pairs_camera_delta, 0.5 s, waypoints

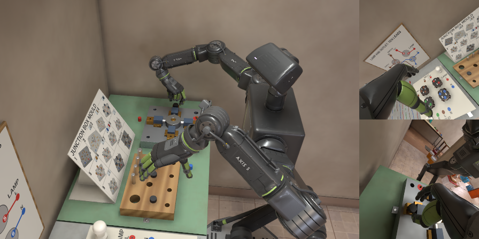R -20 -97 1795, -4 78 63, 91 29 -31, 38, tips 14 21 124, 24 72 126, 6 77 125, -10 40 63, -21 39 58. L -34 141 934, -3 77 63, 99 8 -6, 96, tips 15 12 123, 21 -106 124, 4 -106 125, -13 -107 122, -28 -104 102. Base. Camera 1173, 3 -77 -63

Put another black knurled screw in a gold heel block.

R: position x=-3 y=+2 z=-18 rotation rx=-0.1 ry=+0.1 rz=+0.0 grip=+1 thumb thumb_x=+1 thumb_y=-2 thumb_z=+0 index index_x=+0 index_y=+2 index_z=+0 middle middle_x=+0 middle_y=-3 middle_z=+0 ring ring_x=+0 ring_y=+1 ring_z=+4 little little_x=+0 little_y=+0 little_z=+1 | L: position x=+0 y=+0 z=+1
